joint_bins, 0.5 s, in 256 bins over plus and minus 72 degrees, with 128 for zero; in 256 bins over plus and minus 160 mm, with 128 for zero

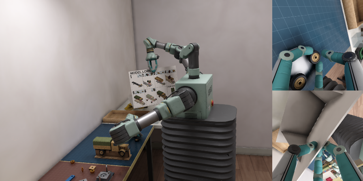R joints 142 48 -131 61 -115 154 -7, 446 -437 394, -17 20 -97, -63 73 26, 0, tips 0 -8 146, 5 5 146, -5 5 146. L joints 66 44 -91 124 -141 47 7, 435 20 22, 26 -67 -69, 25 -65 72, 27, tips 0 18 143, 22 -8 145, -22 -8 145. Torso joints 318. Base. Camera -261 1431 704, 41 -88 -23, -91 -41 -8

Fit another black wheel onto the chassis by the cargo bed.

128 128 128 128 128 128 128 49 128 128 128 128 128 128 128 128 128 139 126 125 130 134 142 125 19 128 128 128 128 128 128 128 128 128 128 128 128 128
